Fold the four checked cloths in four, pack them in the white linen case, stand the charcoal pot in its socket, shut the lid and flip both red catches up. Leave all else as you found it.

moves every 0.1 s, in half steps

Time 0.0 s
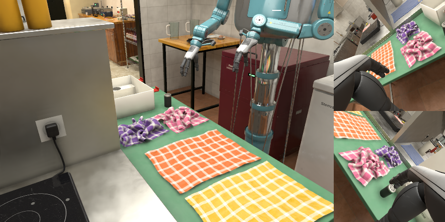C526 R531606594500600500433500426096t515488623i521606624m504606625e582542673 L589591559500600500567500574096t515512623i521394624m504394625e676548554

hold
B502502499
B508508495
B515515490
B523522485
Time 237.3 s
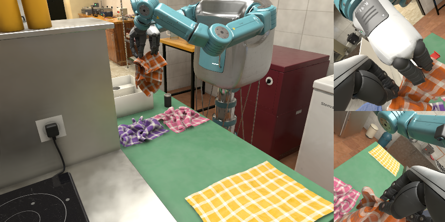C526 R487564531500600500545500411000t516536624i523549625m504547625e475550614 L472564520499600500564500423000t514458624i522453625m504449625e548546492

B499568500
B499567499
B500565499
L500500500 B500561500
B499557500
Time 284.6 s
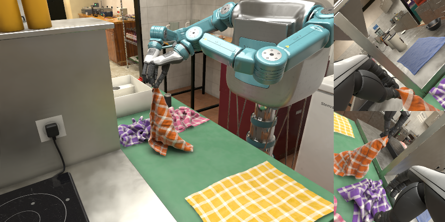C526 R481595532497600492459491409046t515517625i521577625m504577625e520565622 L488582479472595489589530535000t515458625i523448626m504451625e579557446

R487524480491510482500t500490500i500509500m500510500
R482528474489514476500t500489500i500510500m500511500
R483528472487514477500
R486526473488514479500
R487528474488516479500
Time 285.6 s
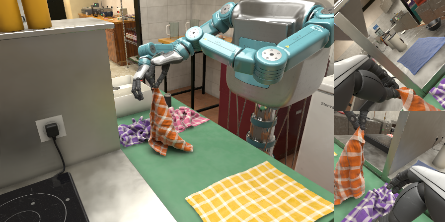C526 R476609517531589468434496425068t515505625i521588625m504588625e520576608 L488582479472595489589530535000t515458625i523448626m504451625e579557446

R497528474488514479500
R497526474488514479500
R499526473488514481500
R501524472489514486500
R503524472489512489500
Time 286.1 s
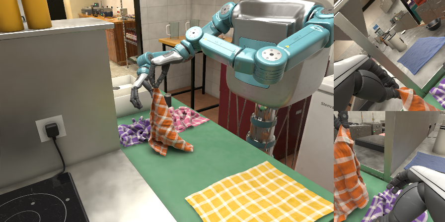C526 R476615509541579454425500434068t515505625i521588625m504588625e522581602 L488582479472595489589530535000t515458625i523448626m504451625e579557446

R503524472488512491500
R505524471488512491500
R506522469488512491500
R508524468488512491500
R509524470488514491500
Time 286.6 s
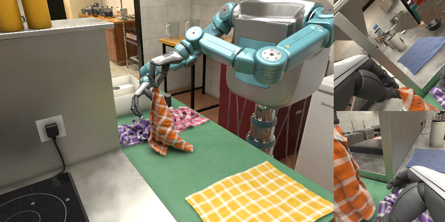C526 R478621501541570441418500443068t515505625i521588625m504588625e526587597 L488582479472595489589530535000t515458625i523448626m504451625e579557446

R511524471487512493500
R515524473489510493500
R516524475493506495500
R516524475
R516524475
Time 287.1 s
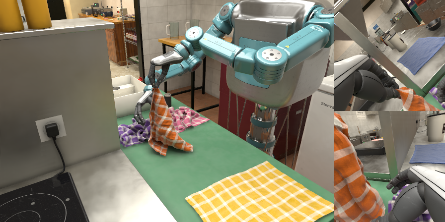C526 R481627493541564435415501448068t515505625i521588625m504588625e530591592 L488582479472595489589530535000t515458625i523448626m504451625e579557446

R515524473
R516526475
R516526475
R514524476
R509514485
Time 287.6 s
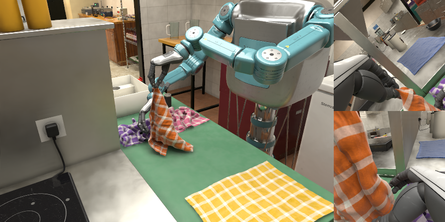C526 R485634487541564435415501448068t515505625i521588625m504588625e533593586 L488582479472595489589530535000t515458625i523448626m504451625e579557446

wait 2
R500500500
hold
Rt500503500i500495500m500495500
R500500500
Rt500503500i500495500m500495500
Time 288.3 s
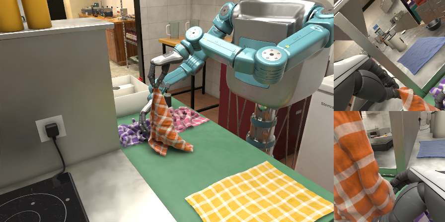C526 R485634487540564435415500448062t515507625i521583625m504584625e533594586 L488582479472595489589530535000t515458625i523448626m504451625e579557446

Rt500503500i500495500m500495500
Rt500503500i500495500m500495500
Rt500503500i500495500m500495500
Rt500504500i500495500m500495500
Ri500495500m500495500
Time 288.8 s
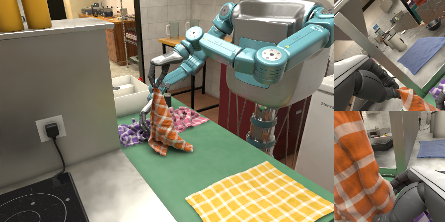C526 R485634487540564435415500448050t515512625i521576626m504576625e533594586 L488582479472595489589530535000t515458625i523448626m504451625e579557446

Rt500504500i500495500m500495500
Rt500504500i500495500m500495500
Rt500505500i500495500m500495500
Rt500505500i500494500m500495500
Rt500505500i500494500m500495500
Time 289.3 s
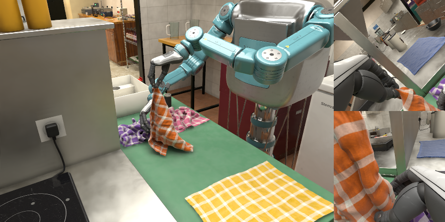C526 R485634487540564435415500448035t515518625i521568626m504569625e533594586 L488582479472595489589530535000t515458625i523448626m504451625e579557446

Rt500506500i500494500m500495500
Rt500506500i500494500m500495500
Rt500506500i500494500m500495500
Rt500506500i500494500m500495500
Rt500506500i500494500m500495500
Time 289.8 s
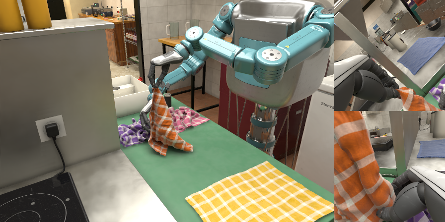C526 R485634487540564435415500448018t516527625i521558626m504561626e533594586 L488582479472595489589530535000t515458625i523448626m504451625e579557446

Rt500507500i500494500m500495500
Rt500506500i500494500m500494500
Rt499507499i500493499m500494499
Rt499507500i500493499m500494500
Rt500506500m500495500
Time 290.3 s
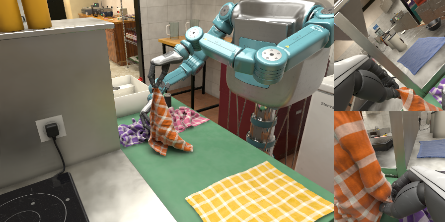C526 R485634487540564435415500448000t515536625i522550626m504552626e533594586 L488582479472595489589530535000t515458625i523448626m504451625e579557446

Rt500505500i500497499m500495500
Rt500508499m500495499
Rt501508498i499495498m500498499
Rt502517495i498490496m500496498
Rt503524490i497485493m500494496
Rt503526490i498484493m501493496
Rm501493496
hold
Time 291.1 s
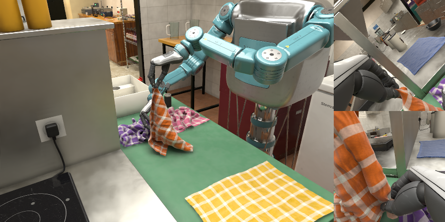C526 R485634487540564435415500448000t513539625i520547625m504549625e533594586 L488582479472595489589530535000t515458625i523448626m504451625e579557446

hold
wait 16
R501486502504502505500 L512492483
R503472500507502512500 L522484467
R506464501508502514500 L528482458498498501500
R504462499508502514500 L529482459
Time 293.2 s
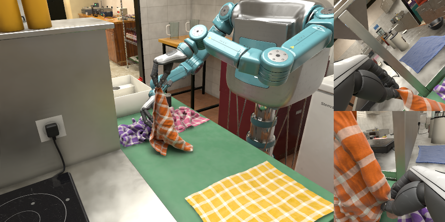C526 R486629487535569437414497449000t513539625i520548625m504549625e533593588 L492579473471595488588531535000t515458625i523448626m504451625e583557441

R501460502508500514500 L529484459
R503458500510500513500 L529486459
R507456499510500513500 L529486459501498502500
R506454498508500514500 L531486458500498503500e531492462
R506450498510502515500 L531488458
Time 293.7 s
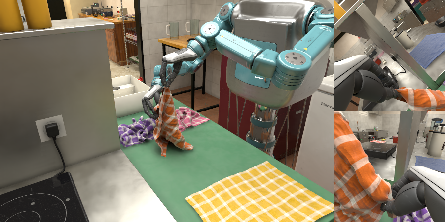C526 R487618487526578443415491449000t512539625i520548625m504549625e532593590 L500575462470595488588532536000t515458625i523448626m504451625e591557432

R506446495510502515500 L531488458
R509444493510502515500 L530490461500498500500
R509446493510500515500 L529492462
R509448493511500514500 L527494463498498501500
R509448493510502513500e482484486 L526494465
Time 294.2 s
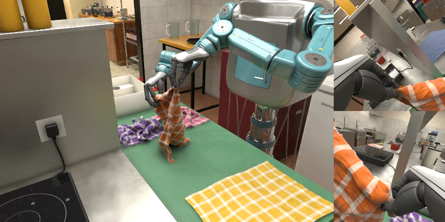C526 R488604486513586450416483449000t512539625i520548625m504549625e529591587 L508573452470594487587533537000t515458625i523448626m504451624e600556424

R510448490508502514500 L525496467
R511450489508500514500 L524496469500498500500
R513448487510500513500 L521496471
R513448487510500513500 L522496473500498503500
R510450487508502514500 L521498475
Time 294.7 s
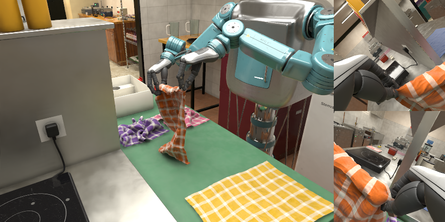C526 R491591483502590457418477448000t512539625i520548625m504549625e524586581 L514572444469594486586534538000t515458625i523448626m504451624e608556419

R510450487508502514500 L520500477e529494485
R512450486509500511500 L517500479e524492486
R513448484509500511500 L517498479e524496489
R515450483507502512500 L517500479498498501500e524498489
R515452483508502514500 L517498479
